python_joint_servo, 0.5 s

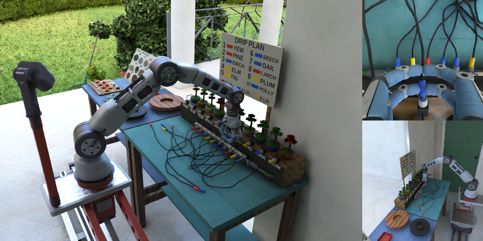R joints 103 47 74 0 59 -102, 125 -662 119, 0 0 -100, 100 -2 0, 0, tips 19 -7 131, 18 7 131, -18 10 129, -18 -12 130. Torso joints 408. Base. Camera -830 299 915, 73 -50 -46, -56 -83 0
arm.servo_j([1.804, 0.820, 1.288, -0.001, 1.033, -1.780])
arm.gripper.move(0.000)
arm.move_thumb(0.019, -0.007, 0.131)
arm.move_index(0.018, 0.007, 0.131)
arm.move_middle(-0.018, 0.010, 0.129)
arm.move_ring(-0.018, -0.012, 0.130)
torso.move(0.408)
base.move(0.000, 0.000, 0.000)

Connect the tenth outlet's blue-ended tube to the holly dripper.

arm.servo_j([1.802, 0.820, 1.277, -0.001, 1.035, -1.777])
arm.move_thumb(0.019, 0.009, 0.118)
arm.move_index(0.018, -0.017, 0.112)
arm.move_middle(-0.018, -0.011, 0.114)
arm.move_ring(-0.018, 0.011, 0.114)
